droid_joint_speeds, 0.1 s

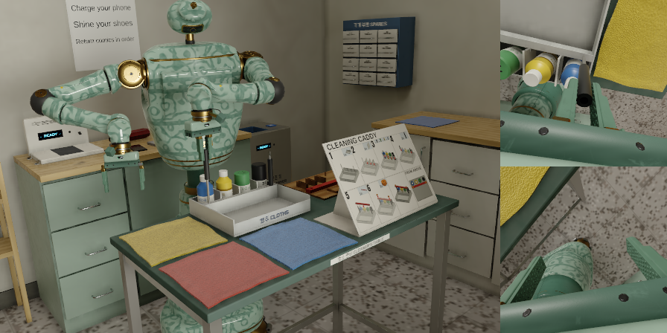R joints 13 80 -45 140 71 -87 103, 273 -333 114, 16 -4 -99, -29 -96 0, 110. L joints 80 -2 -81 81 115 -119 137, 421 -80 223, 1 0 -100, 26 -97 0, 17. Torso joints 414. Base. Camera 1879 -486 610, -90 35 -27, 37 93 -5

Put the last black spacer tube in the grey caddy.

[0.00, 0.00, 0.00, 0.00, 0.00, 0.00, 0.00, 0.00, -0.01, -0.01, -0.01, -0.01, -0.02, 0.01, -0.01, 1.00, 0.000, 0.000, 0.000, 0.00]
